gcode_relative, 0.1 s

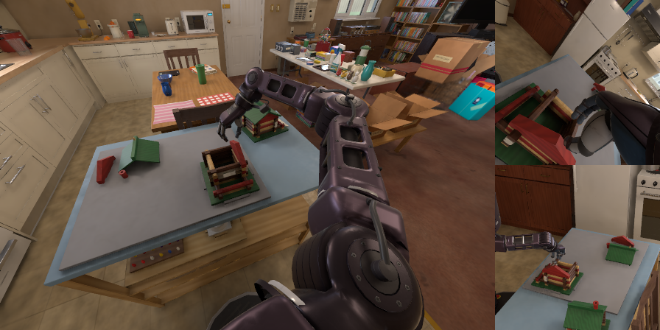R 518 -342 1005, 5 -2 -100, 36 93 0, 28, tips 12 19 104, 20 60 105, 6 60 105, -8 35 54, -18 33 49. Base. Head -42 45. Camera 111 -58 1360, 52 -47 -71, -67 -75 0

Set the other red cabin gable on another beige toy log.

G91 G1 X12.9 Y17.7 Z2.2 A-0.3 B-0.7 C-0.7 S28.1
M100 (ring) 0.0 -1.1 0.7
